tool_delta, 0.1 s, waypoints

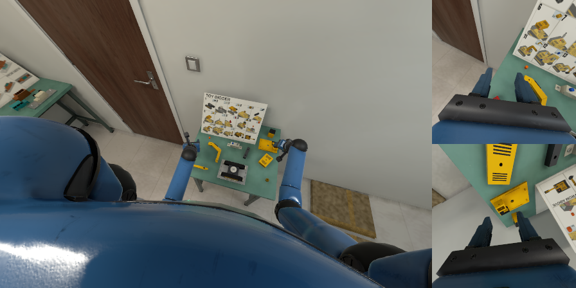R 403 805 434, 4 89 46, -87 -20 46, 54. L -145 799 470, -4 65 76, 100 0 6, 50. Base. Camera 933, 0 87 49, 100 0 0

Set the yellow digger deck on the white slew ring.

R495499506504497486500 L504494503501501499500 B499500500
